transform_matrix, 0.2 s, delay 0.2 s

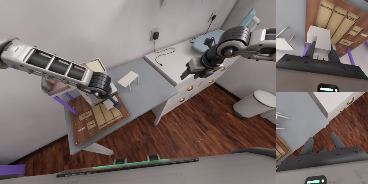R 426 -291 219, 34 0 -94, 1 -100 0, 60. L 392 140 121, 31 19 -93, -53 85 0, 41. Base. Head -5 53. Camera 114 -7 539, 60 -5 -80, -9 -100 0
right matrix: 0.939 0.009 0.342 0.426 0.009 -1.000 0.004 -0.291 0.342 0.000 -0.940 0.219; gripper: 0.060
left matrix: -0.785 -0.534 0.312 0.392 -0.498 0.845 0.194 0.140 -0.368 -0.003 -0.930 0.121; gripper: 0.041
base: 0.000 0.000 0.000
head: -0.088 0.926

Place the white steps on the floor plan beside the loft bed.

right matrix: 0.939 0.009 0.343 0.426 0.009 -1.000 0.002 -0.291 0.343 0.001 -0.939 0.220
left matrix: -0.816 -0.476 0.327 0.364 -0.441 0.879 0.181 0.232 -0.374 0.004 -0.928 0.120; gripper: 0.031
head: -0.086 0.925
